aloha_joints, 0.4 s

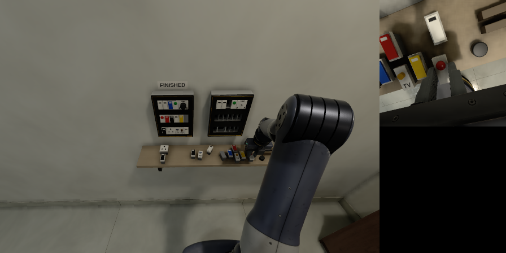R joints 23 37 87 5 46 -23, 523 -181 850, 18 -1 -98, -5 -100 0, 21. Torso joints 423. Base. Camera 27 151 1459, 77 -1 -64, -2 -100 0
[0.401, 0.654, 1.517, 0.086, 0.802, -0.410, 0.19, 0.423, 0.000, 0.000, 0.000]

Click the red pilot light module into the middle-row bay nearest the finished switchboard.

[0.368, 0.478, 1.703, 0.125, 0.569, -0.406, 0.11, 0.423, 0.000, 0.000, 0.000]
